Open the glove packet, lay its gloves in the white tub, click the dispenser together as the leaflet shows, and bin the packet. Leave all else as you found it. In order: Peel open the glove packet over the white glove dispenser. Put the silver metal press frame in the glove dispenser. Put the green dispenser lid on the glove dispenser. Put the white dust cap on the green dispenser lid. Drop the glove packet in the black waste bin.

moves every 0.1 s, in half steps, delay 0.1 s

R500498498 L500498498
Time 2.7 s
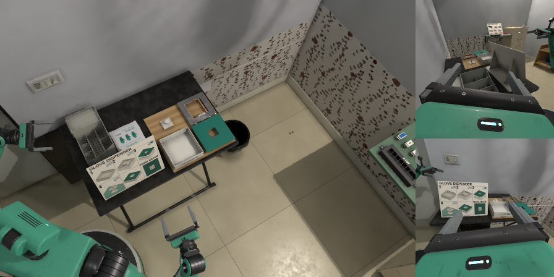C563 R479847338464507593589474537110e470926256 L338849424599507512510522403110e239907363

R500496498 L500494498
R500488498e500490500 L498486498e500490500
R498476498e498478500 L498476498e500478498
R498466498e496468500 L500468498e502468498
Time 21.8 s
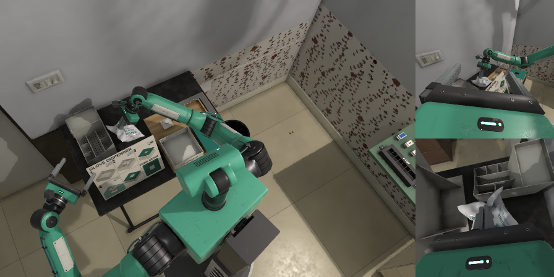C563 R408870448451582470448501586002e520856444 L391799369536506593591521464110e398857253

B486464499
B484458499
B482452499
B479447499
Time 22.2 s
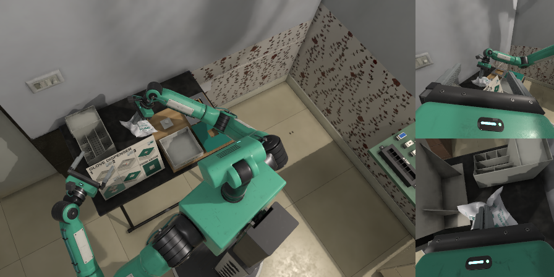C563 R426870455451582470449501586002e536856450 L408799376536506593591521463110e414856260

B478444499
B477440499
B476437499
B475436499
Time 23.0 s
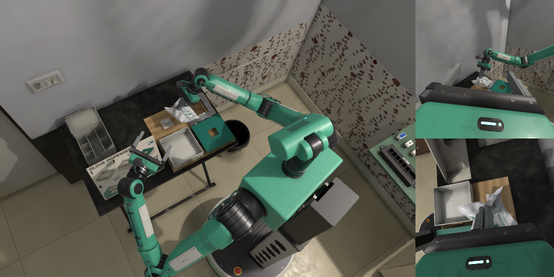C563 R481870478451582471449501586002e589856472 L463799399537506593590521463110e466857282

B478442499
B479446499
B481450499
B483456499
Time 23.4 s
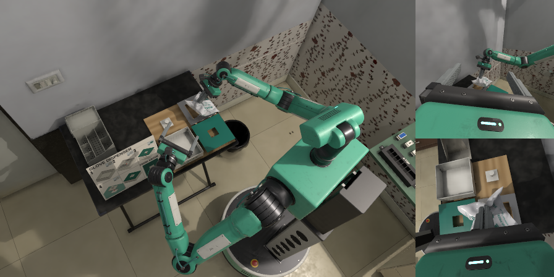C563 R509870490451582471450501586002e621856485 L491798411537507593590521463110e497857295

B485462499
B488468500
B491475500
B493482500
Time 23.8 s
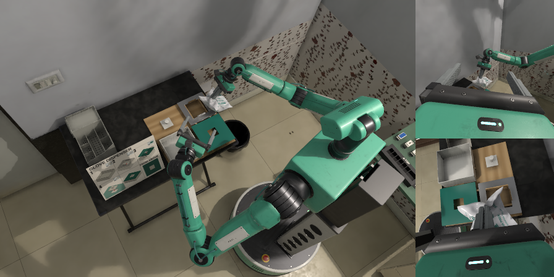C563 R522870495451582471450501586002e633856490 L504798417537507593590522463110e509857300

B496490500
hold
hold
hold
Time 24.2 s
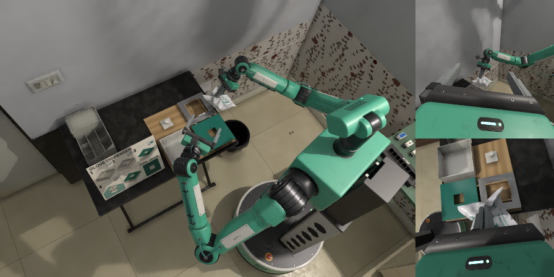C563 R526870497451582471450501586002e638856492 L508798418537507593590522463110e514857302

hold
hold
hold
hold
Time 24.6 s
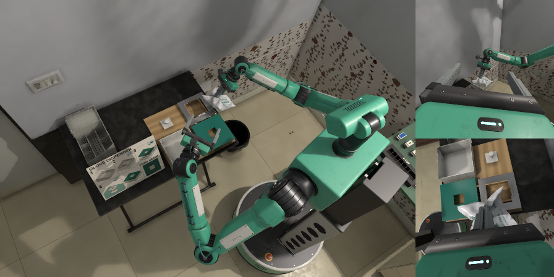C563 R526870497451582471450501586002e638856492 L508798418537507593590522463110e514857302

hold
hold
hold
hold
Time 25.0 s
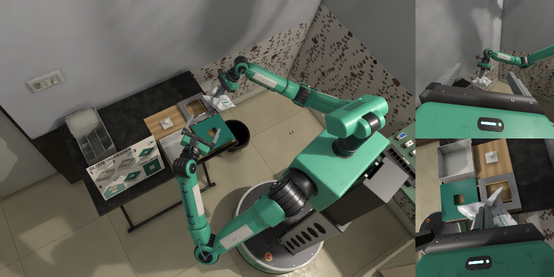C563 R526870497451582471450501586002e638856492 L507799418537506593590521463110e514857302

R494498490 L500506498496502502496
R485498475 L496516496492504506484
R468500455 L490532494484508509500
R454500438 L486546490478512513487
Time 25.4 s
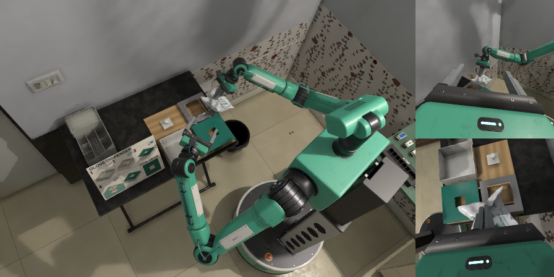C563 R523870493451582471450501586002e636856491 L506801418539512591589522459094e514856302

R444500428e447500466 L480554487475514515500
R443502424e443500460 L478556487473514517487
R443502424e445496462 L480558487471514517500
R443500424e445492462 L480556487471514517487
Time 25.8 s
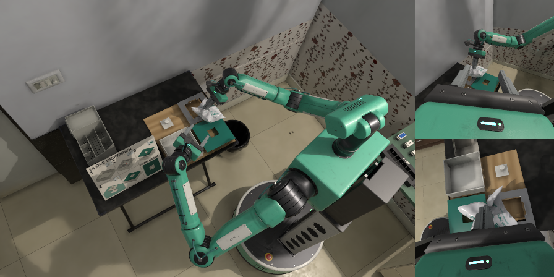C563 R510871477451582471449501586002e626856484 L501814415545534582581523446068e509849299

R443500424e443490458 L478556485471516517500
R443500422e443488456 L478556485471516517487
R443502422e446486454 L478556485471514517500
R443500424e444482452 L478556485473514517487
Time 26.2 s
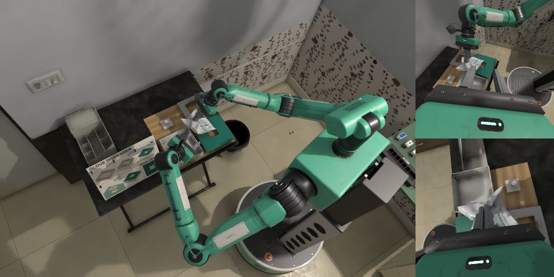C563 R495872458451582471450500586002e611854472 L495829412549559565570518431042e502840300

R443500422500498502500e444478450 L477556483473514517500
R445500422e446474452 L476556485471514517487
R447500426500500500500e449460466 L476554485471514517500
R450500434e453452476 L476552485473514517491
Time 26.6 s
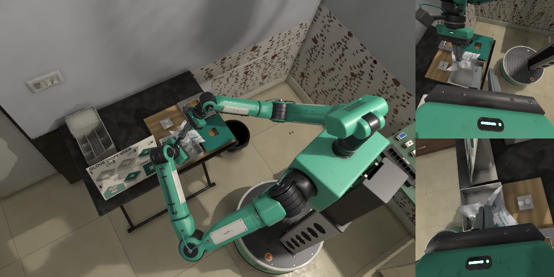C563 R483873442451582470449500586002e602850464 L490840409547574548561511422016e499837303

R466500451e465464481 L478550485473512515500
R481498469e478474489 L480546485475512515495
R494496488 L486532490482510511500
R502496496 L492518494488506508500e492490510
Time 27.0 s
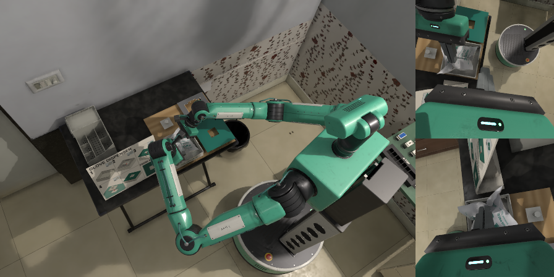C563 R476873433451582471449500586002e595842460 L485851405542586528553502415000e496835308

L498508496e494490504
hold
hold
hold
